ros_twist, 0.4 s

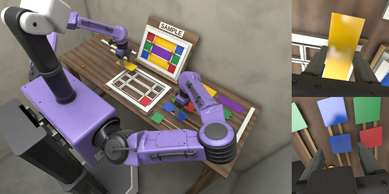R 460 -258 72, 0 -1 -100, 100 -4 0, 71. L 524 215 69, 1 -10 -99, 100 3 1, 54. Base. Camera -51 -449 819, 47 40 -79, 65 -76 0

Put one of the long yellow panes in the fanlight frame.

right_twist: {linear: {x: 0.000, y: 0.000, z: 0.000}, angular: {x: 0.00, y: 0.00, z: 0.00}}
right_gripper: {position: 0.071}
left_twist: {linear: {x: 0.006, y: -0.229, z: -0.016}, angular: {x: 0.09, y: -0.06, z: 0.00}}
left_gripper: {position: 0.044}
cmd_vel: {linear: {x: 0.000, y: 0.000}, angular: {z: 0.000}}
